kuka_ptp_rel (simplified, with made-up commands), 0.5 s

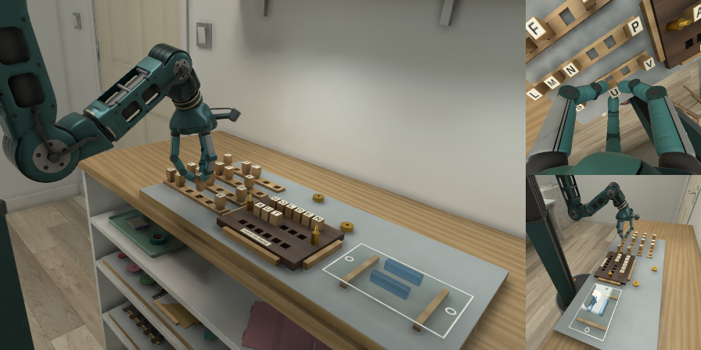R joints 37 1 124 11 -90 150, 350 -207 85, -10 -15 -98, -99 12 8, 18, tips 0 -17 152, 15 9 152, -15 9 152. Torso joints 752. Base. Camera -396 -437 402, 92 11 -37, 14 -99 6

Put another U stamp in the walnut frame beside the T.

PTP_REL {A1 16.59, A2 7.34, A3 0.02, A4 10.30, A5 -10.75, A6 -9.66}
GRIP(2.9)
